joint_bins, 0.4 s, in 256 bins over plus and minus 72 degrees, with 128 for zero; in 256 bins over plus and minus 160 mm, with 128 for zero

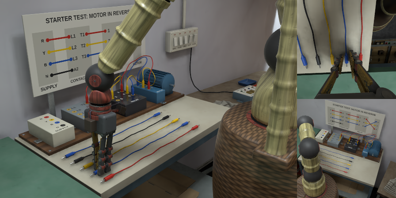R joints -36 0 79 65 6 34 -59, 439 318 21, -1 7 -100, -100 0 1, 20. Torso joints 303. Base. Camera -239 847 561, 63 -69 -35, -74 -67 -1

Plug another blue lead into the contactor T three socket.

128 128 128 128 128 128 128 0 128 128 128 128
